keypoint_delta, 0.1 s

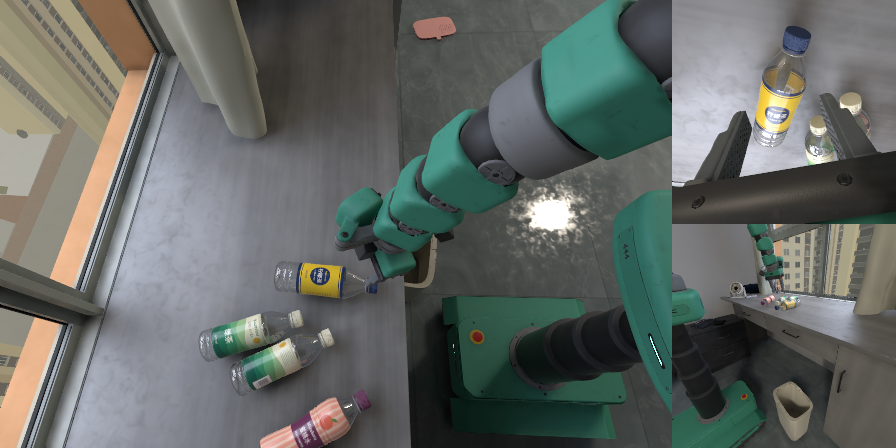R 19 629 229, -29 96 0, 32 10 -94, 62. Camera 1576, -5 90 43, 100 5 0

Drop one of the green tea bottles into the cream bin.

R485516454488496495494498497
